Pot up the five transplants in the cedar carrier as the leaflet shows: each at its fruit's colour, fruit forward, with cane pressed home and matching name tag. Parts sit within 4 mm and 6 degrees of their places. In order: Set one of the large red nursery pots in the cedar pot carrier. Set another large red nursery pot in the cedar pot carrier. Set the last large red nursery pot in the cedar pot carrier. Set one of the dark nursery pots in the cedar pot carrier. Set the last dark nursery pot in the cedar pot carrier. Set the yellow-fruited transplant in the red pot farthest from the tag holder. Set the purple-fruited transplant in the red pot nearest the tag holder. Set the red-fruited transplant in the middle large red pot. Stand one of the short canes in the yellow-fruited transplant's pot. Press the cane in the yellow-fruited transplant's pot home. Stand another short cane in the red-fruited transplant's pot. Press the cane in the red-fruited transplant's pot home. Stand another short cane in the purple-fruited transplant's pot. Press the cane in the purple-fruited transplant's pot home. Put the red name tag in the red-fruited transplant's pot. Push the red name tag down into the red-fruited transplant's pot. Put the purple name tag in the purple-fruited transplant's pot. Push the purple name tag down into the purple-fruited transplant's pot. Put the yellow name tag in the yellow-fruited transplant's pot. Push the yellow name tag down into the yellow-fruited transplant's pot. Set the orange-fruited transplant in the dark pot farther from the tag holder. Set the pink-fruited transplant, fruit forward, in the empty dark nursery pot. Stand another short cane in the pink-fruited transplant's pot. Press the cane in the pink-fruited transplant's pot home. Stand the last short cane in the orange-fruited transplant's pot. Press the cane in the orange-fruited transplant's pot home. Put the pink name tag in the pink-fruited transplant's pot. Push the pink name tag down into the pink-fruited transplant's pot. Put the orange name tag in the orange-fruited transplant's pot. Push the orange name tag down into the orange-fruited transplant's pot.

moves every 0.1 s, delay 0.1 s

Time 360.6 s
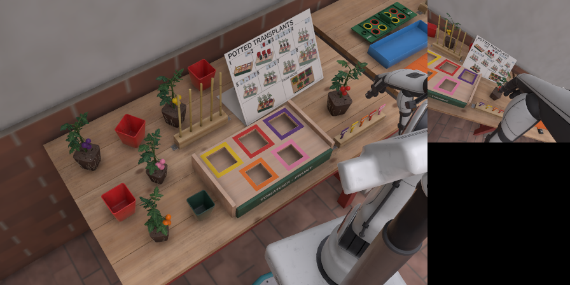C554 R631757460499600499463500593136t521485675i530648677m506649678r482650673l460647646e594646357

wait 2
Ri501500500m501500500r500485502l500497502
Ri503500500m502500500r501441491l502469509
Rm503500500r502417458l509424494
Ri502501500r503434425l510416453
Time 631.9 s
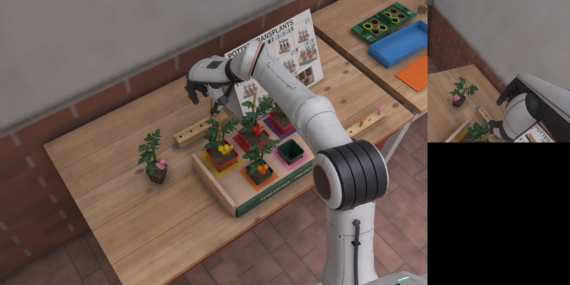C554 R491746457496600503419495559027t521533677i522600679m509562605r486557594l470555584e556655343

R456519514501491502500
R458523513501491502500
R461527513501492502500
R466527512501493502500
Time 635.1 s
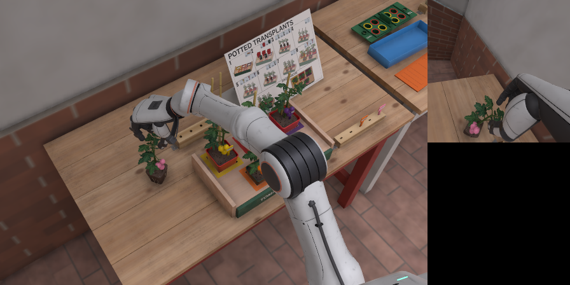C554 R451779446494600503408494539027t521533677i522600679m509562605r486557594l470555584e537670357

R502519500t500513500i500486500
R501510499t500512499i501485499
Rt500511499i501492499
R501498499t500500499
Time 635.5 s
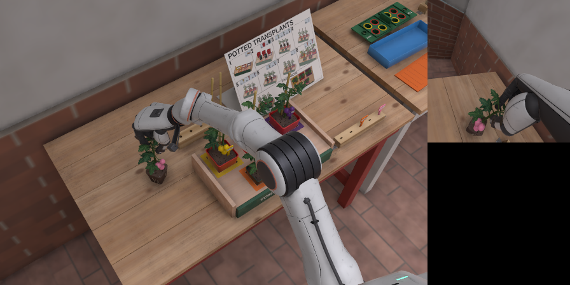C554 R451786446494600503408493539004t522547676i523583678m509562605r486557594l470555584e535673360

Rt500502499i500495499m500500498r500500498l500500499
Rt500499500i500499500m499500500r500499500l500500501
Rt500502501i500497501m500500501r500500501l500500501
Rt500502501i500497501m500500501
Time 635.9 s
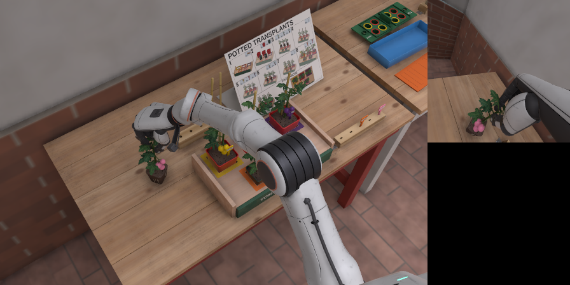C554 R451786446494600503408493539000t522549676i523580678m509562605r486557593l470555585e535673360

Rt500504501i501494500
Rt500505500i501495499
Rt500502499
Rt500505498i501493498m500500498r500500498l501500498
Rt501509497i502490497m500499495r500500496l501500496
Rt501511497i502489496r500500496
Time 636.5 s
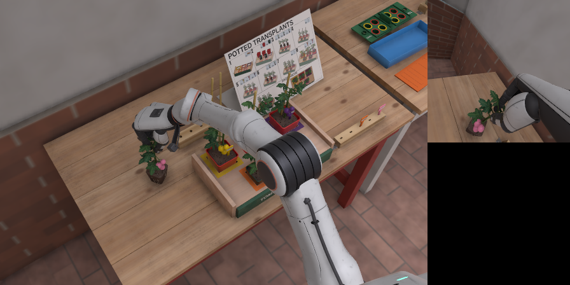C554 R451786446494600503408493539000t522551677i523576679m509562605r486557594l470555585e535673360

Rt501511497m500500495r500500496l501501496
Rm500500495r500500496l501501496
Ri501489497m500500496r500500496
Rm500500496r500501496l500501497
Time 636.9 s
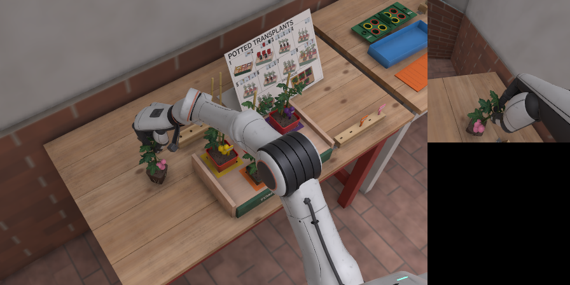C554 R451786446494600503408493539000t522552677i524575678m509561598r486557588l470556579e535673360

Rm500500496r499501496l500501497
Ri502489496m500500496r499501496l500501497
R501497500m500501496r499501496l500501497
R502495499
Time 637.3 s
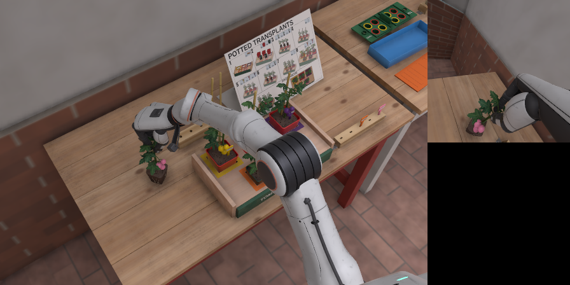C554 R451786446494600503408493539000t521552677i523575679m509561593r486558583l470558575e535673360

R503491499m500502498r500502498l500501498
R504486498
R506480498500501500500
R509474497500502500500r499502499
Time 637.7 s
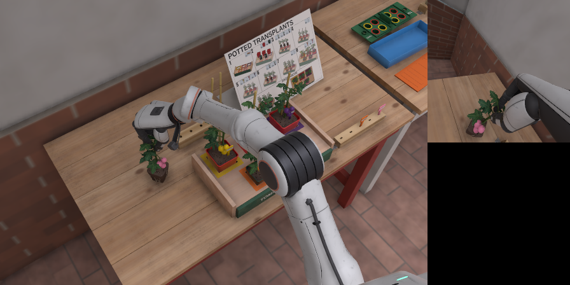C554 R452783446494600503408493539000t521552677i524575679m509563589r486560580l469559572e536671358

R513468496500502500500
R516463494500502500500
R519458492500503500500
R522455492499503500500
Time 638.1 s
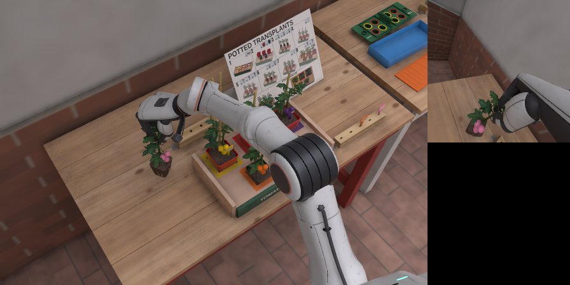C554 R457770445493600504410492542000t521552677i524575679m509563589r485561579l469559572e541664352

R524454492499503499500
R526452491499504499500
R527451490499504499500
R528452491499504499500
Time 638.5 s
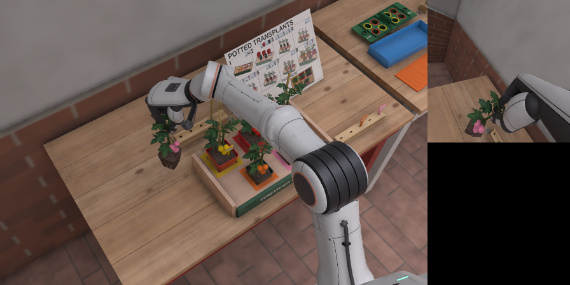C554 R467750441493600504412492547000t521552677i524575679m509563589r485561579l469559572e550656341

R528453492499504499500
R529455492499504499500
R532458493499504499500
R534460494499504499500
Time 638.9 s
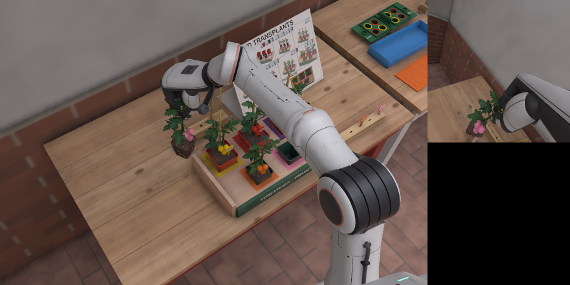C554 R479730438493600505415492553000t521552677i524575679m509563589r485561579l469559572e557650330

R538466497499504499500
R541471500499504499500t502511497i501490497
R545477503499504499500
R548483505499504499500
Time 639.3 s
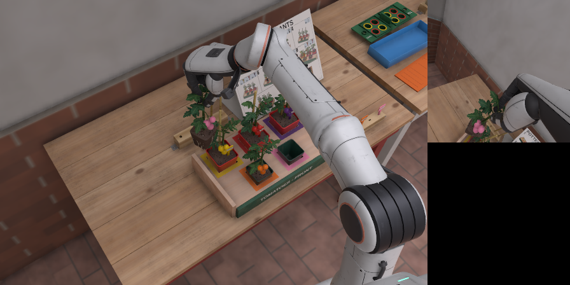C554 R495715437494600505419492558000t521552677i523575679m509563589r485561579l469559572e563648321

R551489507499504499500
R553492508499504499500
R554496510499504499500
R554498511500504499500
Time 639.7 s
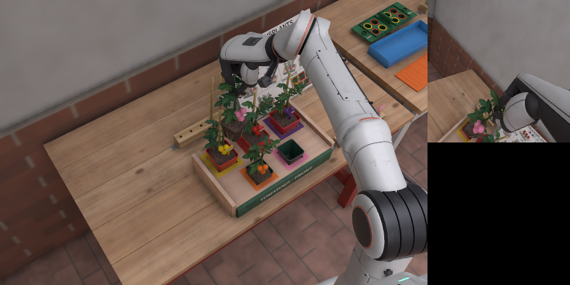C554 R513710440494600505422492563000t522552677i523576679m509563589r485561579l469559572e567647318

R553500511500504499500
R553501511499504499500
R552503512499504499500
R550506512500505499500
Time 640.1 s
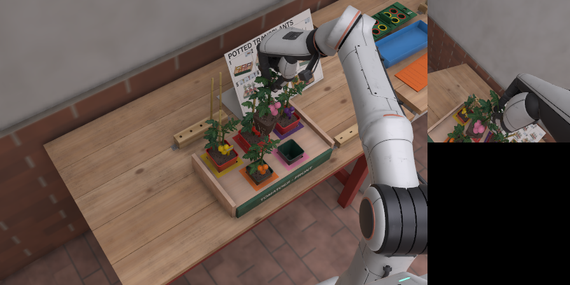C554 R536709445494600505426492567000t522552677i523576679m509563589r485561579l469559572e569647320

R546512512500505499500
R541518512500504498500
R534525513500504498500
R527530512500505499500
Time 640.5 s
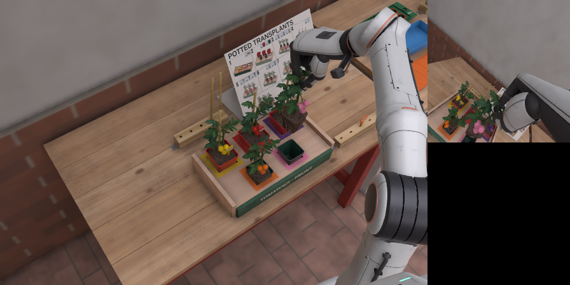C554 R559715451495600505432492573000t522552677i523576679m509563589r485561579l469559572e572648325

R520537511500505499500
R513542511501505499500
R507545510501505500500
R503545510501504500500
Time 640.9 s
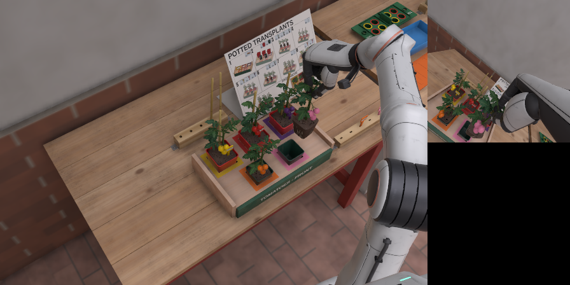C554 R569731457495600505437493577000t522552677i523576679m509563589r485561579l469559572e575650332

R501542509501504499500
R499540507501503499500
R498532505501503499500
R498525504
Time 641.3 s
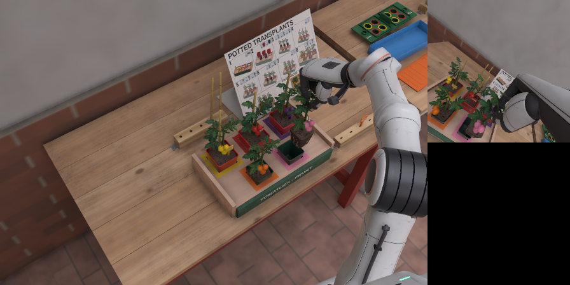C554 R570748461496600505441493581000t522552677i523576679m509563589r485561579l469559572e576653339

R498518502501502500500
R499512501
R499506500
R500503500
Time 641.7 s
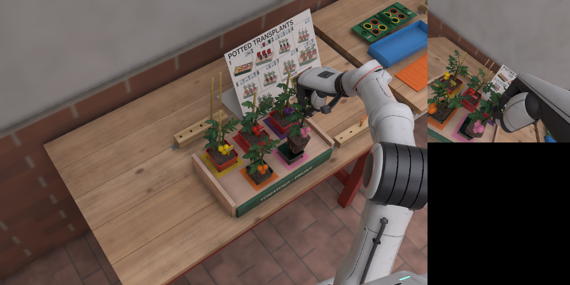C554 R569759463496600505444493582000t522552677i523576679m509563589r485561579l469559572e576654342

hold
hold
hold
hold
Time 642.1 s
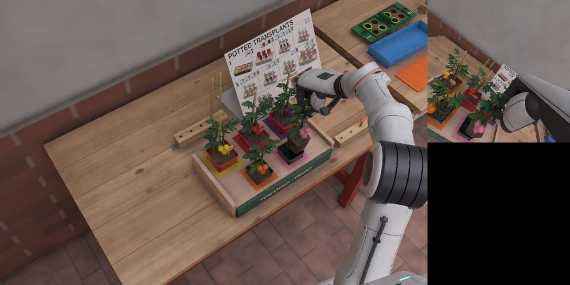C554 R569760463496600506444493582000t522552677i523576679m509563589r485561579l469559572e576655343

hold
hold
hold
R499499498
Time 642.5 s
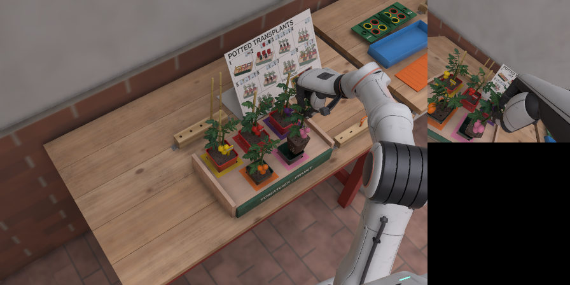C554 R569760463496600506444493582000t522552677i523576679m509563589r485561579l469559572e576655343

hold
hold
hold
R499498499
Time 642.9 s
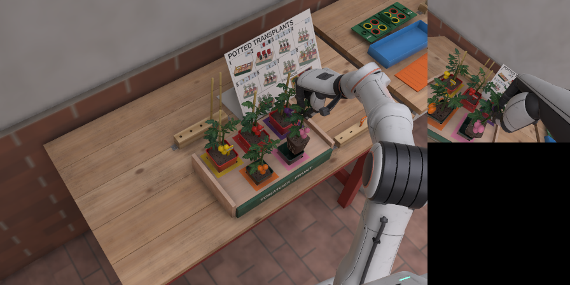C554 R569760463496600506444493582000t522552677i523576679m509563589r485561579l469559572e576655343

R498499499
R497499499
R496499499
R496498499
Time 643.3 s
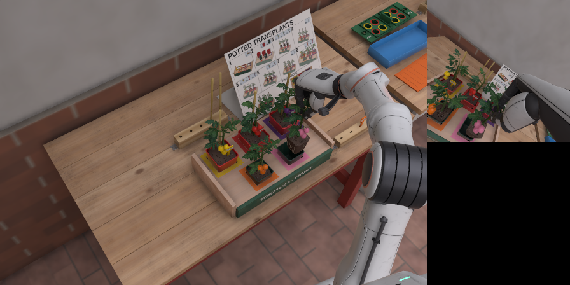C554 R568760463496600506444493582000t522552677i523576679m509563589r485561579l469559572e576655343

R496499499
R496499499
R496499499
hold
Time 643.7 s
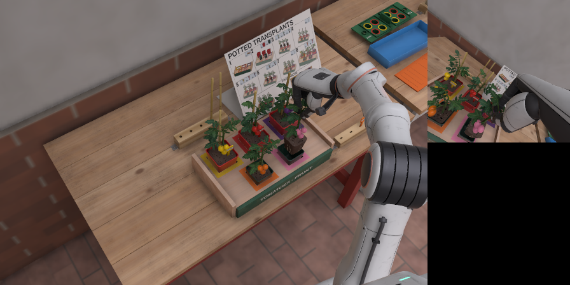C554 R566760463496600506444493582000t522552677i523576679m509563589r485561579l469559572e576655343

R498499499
hold
hold
R501498498
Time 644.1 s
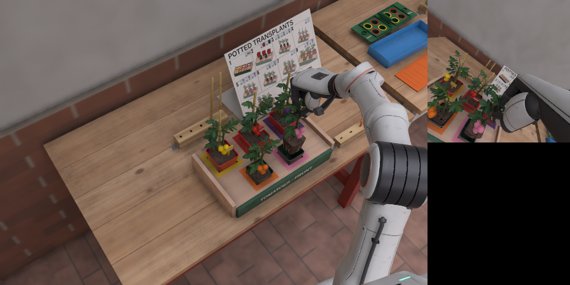C554 R565760463496600506444493582000t522552677i523576679m509563589r485561579l469559572e575655343

hold
hold
R500499499
hold
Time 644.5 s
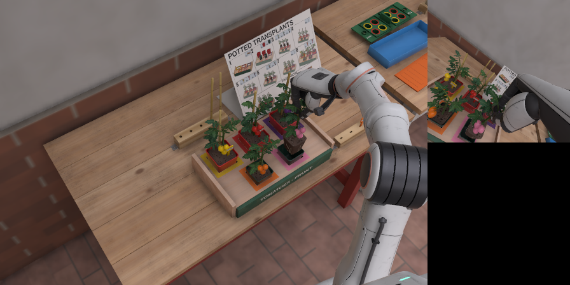C554 R565760463496600506444493582000t522552677i523576679m509563589r485561579l469559572e575654343

hold
R500508499t503511496
R500518498
R500523498
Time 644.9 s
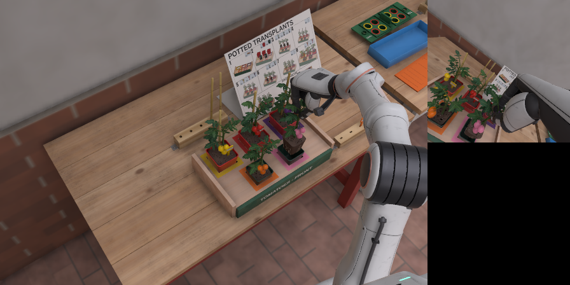C554 R565760463496600506444493582000t522552677i523576679m509563589r485561579l469559572e575655343

R501522499
R501523498
R500522498
R500518499
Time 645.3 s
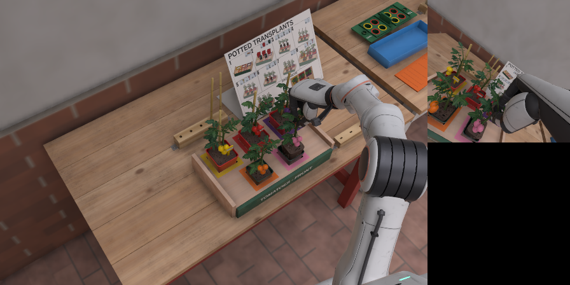C554 R566771463496600505444493582000t523552676i523576679m509563589r485561579l469559572e576657348

R500513499
R500507498
R500502498
hold
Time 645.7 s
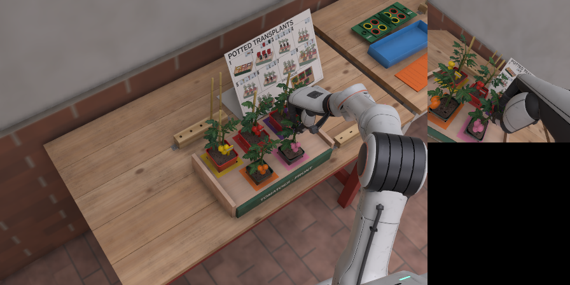C554 R566779463496600506444493582000t523552676i523576679m509563589r485561579l469559572e577659351

R500498499500499500500
hold
hold
R500500499t501511497i502489496
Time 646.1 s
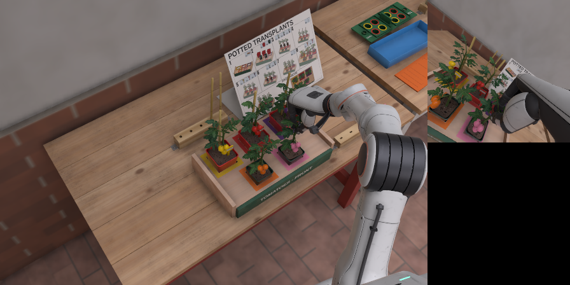C554 R566779463496600506443493582000t523552676i523576679m509563589r485561579l469559572e577659351

R500501499500498500500
R500502499
R500502499500498500500
R499503499
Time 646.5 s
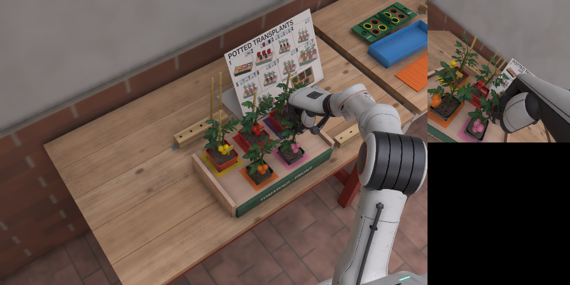C554 R566780463496600505442493581000t522552677i523575679m509563589r485561579l469559572e577660352

R500503499500499500500t501508498i501492498
R500502499t500503499i500497499
Rt500499500i500500499
Rt500499500i500502500
